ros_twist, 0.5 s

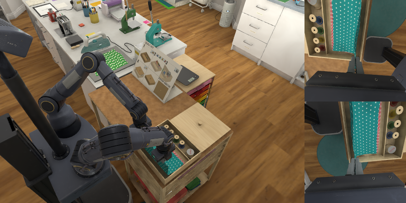R 357 -353 161, 3 0 -100, 100 0 3, 2. L 356 -171 161, 4 -1 -100, -100 0 -4, 2. Base. Camera 8 -716 1156, 41 53 -74, 79 -61 0

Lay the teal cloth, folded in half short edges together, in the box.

right_twist: {linear: {x: -0.008, y: 0.001, z: -0.014}, angular: {x: 0.00, y: 0.00, z: 0.00}}
right_gripper: {position: 0.002}
left_twist: {linear: {x: -0.008, y: 0.000, z: -0.014}, angular: {x: 0.00, y: 0.00, z: 0.00}}
left_gripper: {position: 0.002}
cmd_vel: {linear: {x: 0.000, y: 0.000}, angular: {z: 0.000}}
